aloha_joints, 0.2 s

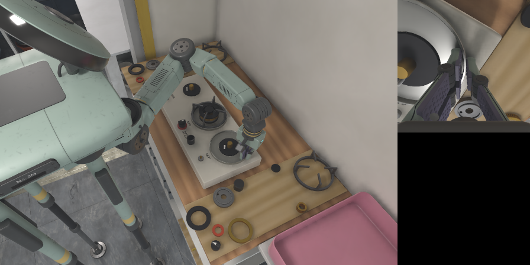R joints -29 105 84 119 74 88 72, 580 -221 885, 0 0 -100, 31 -95 0, 5. Torso joints 618. Base. Camera 112 -599 1763, 34 51 -79, 83 -56 -1
[-0.510, 1.826, 1.462, 2.072, 1.295, 1.543, 1.257, 0.04, 0.618, 0.000, 0.000, 0.000]

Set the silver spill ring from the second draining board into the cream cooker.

[-0.510, 1.826, 1.462, 2.072, 1.295, 1.543, 1.257, 0.14, 0.618, 0.000, 0.000, 0.000]
